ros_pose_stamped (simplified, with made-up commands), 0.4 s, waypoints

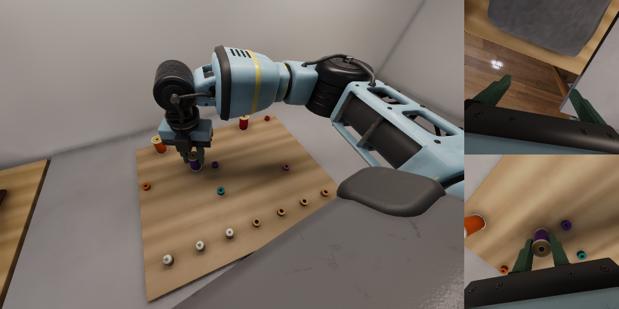R 513 -96 53, 0 0 -100, -56 -83 0, 30. L 352 507 181, 0 0 -100, 0 -100 0, 110. Base. Head -30 50. Camera 206 -39 423, 56 -32 -77, -50 -87 0
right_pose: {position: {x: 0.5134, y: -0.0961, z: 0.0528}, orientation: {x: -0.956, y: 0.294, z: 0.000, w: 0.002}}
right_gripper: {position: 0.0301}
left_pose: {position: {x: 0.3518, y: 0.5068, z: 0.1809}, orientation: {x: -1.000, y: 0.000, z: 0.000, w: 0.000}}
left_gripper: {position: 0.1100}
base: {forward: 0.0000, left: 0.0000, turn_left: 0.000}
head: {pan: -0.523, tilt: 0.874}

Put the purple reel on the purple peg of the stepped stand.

right_pose: {position: {x: 0.4883, y: -0.1404, z: 0.0808}, orientation: {x: -0.956, y: 0.294, z: -0.002, w: -0.001}}
right_gripper: {position: 0.0000}
left_pose: {position: {x: 0.3516, y: 0.5068, z: 0.1809}, orientation: {x: -1.000, y: 0.000, z: 0.000, w: 0.000}}
base: {forward: 0.0001, left: 0.0001, turn_left: 0.000}
head: {pan: -0.522, tilt: 0.874}
